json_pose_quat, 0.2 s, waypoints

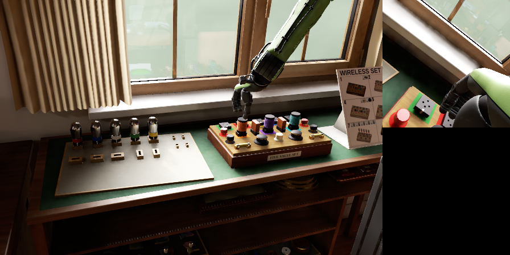R 102 -558 144, -2 -5 -100, 1 -100 5, 40, tips 15 19 124, 24 73 125, 6 74 126, -10 41 60. Base. Camera 615 368 569, -30 -85 -43, -95 32 3
{"arm": {"position": [0.102, -0.558, 0.144], "rotation": [0.026, 1.000, 0.004, -0.011], "gripper": 0.040, "thumb": [0.015, 0.019, 0.124], "index": [0.024, 0.073, 0.125], "middle": [0.006, 0.074, 0.126], "ring": [-0.010, 0.041, 0.060]}, "base": [0.000, 0.000, 0.000]}

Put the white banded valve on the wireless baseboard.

{"arm": {"position": [0.125, -0.561, 0.185], "rotation": [0.087, 0.994, 0.026, -0.056], "gripper": 0.042, "thumb": [0.015, 0.017, 0.124], "index": [0.024, 0.076, 0.125], "middle": [0.006, 0.076, 0.125], "ring": [-0.010, 0.040, 0.064]}}
